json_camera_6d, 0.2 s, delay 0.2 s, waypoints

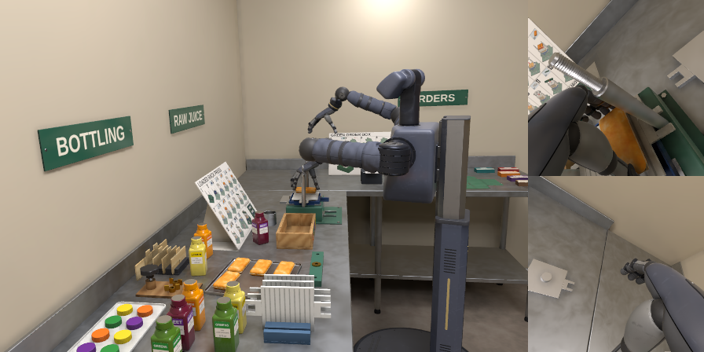R 307 -228 2175, 5 98 21, -90 -5 44, 96, tips 15 -25 116, 21 118 117, 4 119 118, -12 119 115, -28 115 94. L 195 53 1944, 3 99 14, 98 0 -19, 93, tips 15 10 124, 21 -99 126, 4 -98 126, -12 -98 122, -28 -95 107. Base. Camera 1414, -5 -98 -21
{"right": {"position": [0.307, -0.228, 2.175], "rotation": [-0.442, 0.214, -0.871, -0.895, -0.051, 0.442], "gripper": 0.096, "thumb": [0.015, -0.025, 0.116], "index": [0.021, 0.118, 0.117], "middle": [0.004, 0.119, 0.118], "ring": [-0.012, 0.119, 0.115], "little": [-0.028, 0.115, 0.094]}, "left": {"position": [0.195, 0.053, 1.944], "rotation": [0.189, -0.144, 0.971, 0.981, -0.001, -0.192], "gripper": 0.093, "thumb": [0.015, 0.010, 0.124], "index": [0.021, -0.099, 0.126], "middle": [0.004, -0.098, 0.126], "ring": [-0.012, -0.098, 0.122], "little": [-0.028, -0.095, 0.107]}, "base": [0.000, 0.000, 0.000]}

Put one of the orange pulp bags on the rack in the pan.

{"right": {"position": [0.307, -0.228, 2.174], "rotation": [-0.442, 0.214, -0.871, -0.895, -0.051, 0.442], "gripper": 0.096, "thumb": [0.015, -0.025, 0.116], "index": [0.021, 0.118, 0.116], "middle": [0.004, 0.119, 0.117], "ring": [-0.012, 0.119, 0.115], "little": [-0.028, 0.115, 0.094]}, "left": {"position": [0.195, 0.061, 1.946], "rotation": [0.189, -0.145, 0.971, 0.982, -0.002, -0.191], "gripper": 0.080, "thumb": [0.015, 0.009, 0.124], "index": [0.021, -0.098, 0.126], "middle": [0.004, -0.098, 0.126], "ring": [-0.012, -0.098, 0.122], "little": [-0.028, -0.095, 0.107]}, "base": [0.000, 0.000, 0.001]}
